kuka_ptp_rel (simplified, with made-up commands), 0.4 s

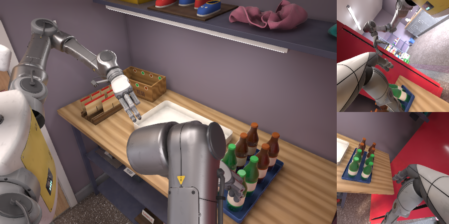R joints 55 77 -15 125 -101 100 -127, 482 -277 1215, 0 0 -100, 100 0 0, 104, tips 9 -10 133, 25 112 135, 7 113 135, -11 113 131. L joints 58 101 -74 138 -19 22 74, 421 175 1148, 34 -40 -85, 7 91 -40, 104, tips 9 10 133, 26 -112 135, 6 -113 135, -11 -44 71. Torso joints 768. Base. Camera 302 -557 1694, 26 76 -60, 94 -34 -2

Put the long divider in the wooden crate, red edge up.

R: PTP_REL {A1 0.00, A2 -0.03, A3 -0.03, A4 -0.05, A5 -0.03, A6 -0.01, A7 -0.03}
L: PTP_REL {A1 -10.77, A2 13.76, A3 -5.03, A4 -0.95, A5 21.07, A6 -22.34, A7 29.53}
